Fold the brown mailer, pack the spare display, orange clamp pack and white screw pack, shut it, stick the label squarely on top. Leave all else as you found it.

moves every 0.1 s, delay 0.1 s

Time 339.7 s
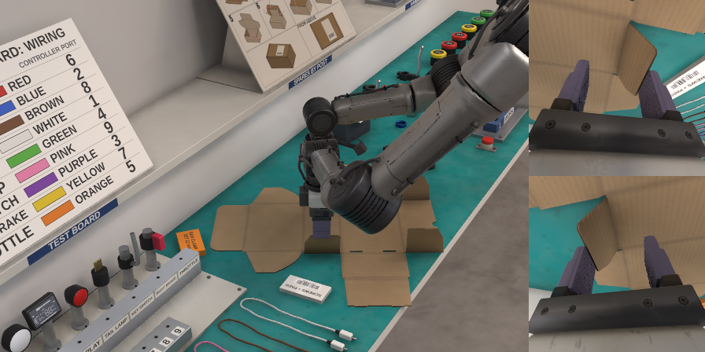C530 R516739643500600499496499400061e596678649 L515739595500600502497502400061e530672517

R500501481491500500490 L501502515509500500490
R500503479490500501500 L501504515510500500500e502501502
R500507479489499501500 L501508514510500500500
R500511481489499501474 L500511511509500500500
R500515486490500501471 L500514509509500500468
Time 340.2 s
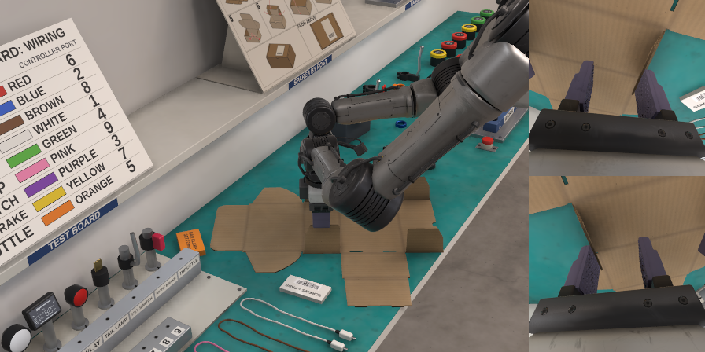C530 R516739635499599485497485401045e596679647 L515739604501599516497516401050e531672519

R501517490490500500500 L500519506509500500500
R501518493490499500500 L501518505510500500500
R500519499491500501500 L501518502510500500500
R500519501493500501500 L500519500508500500500
R501519500496500500500 L500520499504500500500
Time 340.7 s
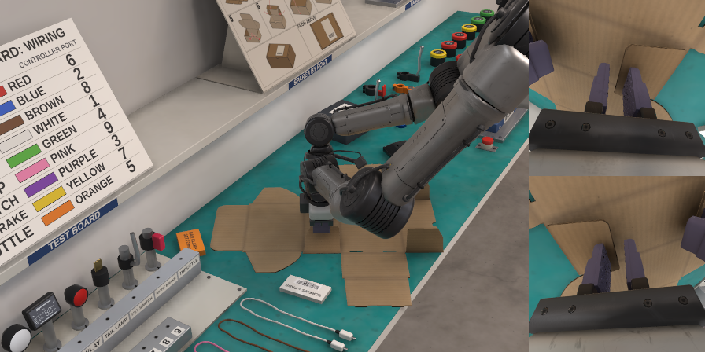C530 R516750631499594467497467406020e593679643 L515750606501594533497533406020e536676518

R500515500 L500515499
hold
hold
hold
R500482507508500500500 L500483493492500500500
R501461514516499500500 L500462487484501501500e481488493
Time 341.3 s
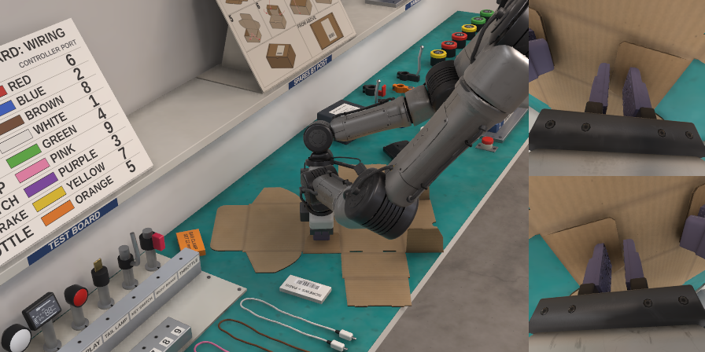C530 R516752632499594467497467406020e593679643 L515752606501595533497533406020e536676518

R505455519522496501500 L501456486480505502500e477483499
R512463521523491501540 L503464487478510502539e480483509
R524478515516483501540 L510480495484518502500e487487514
R535491509508474501540 L514493505492526501500
R540499506503470501540e535496530 L516501509497530500500
